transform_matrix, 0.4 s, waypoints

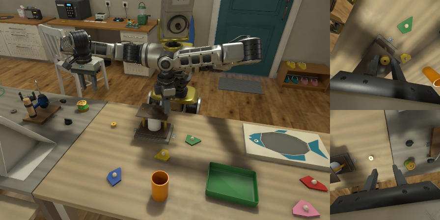R 346 -303 206, 0 0 -100, 1 -100 0, 42. L 344 37 154, 0 0 -100, 89 46 0, 34. Base. Camera 1050 196 659, -79 -18 -58, -23 97 1
right matrix: 1.000 0.010 0.001 0.346 0.010 -1.000 0.000 -0.303 0.001 0.000 -1.000 0.206; gripper: 0.042
left matrix: -0.459 0.888 0.002 0.344 0.888 0.459 -0.003 0.037 -0.004 0.000 -1.000 0.154; gripper: 0.034
base: 0.000 0.000 0.000

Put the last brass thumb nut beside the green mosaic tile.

left matrix: 0.402 0.916 -0.001 0.344 0.916 -0.402 -0.003 0.037 -0.003 0.001 -1.000 0.153
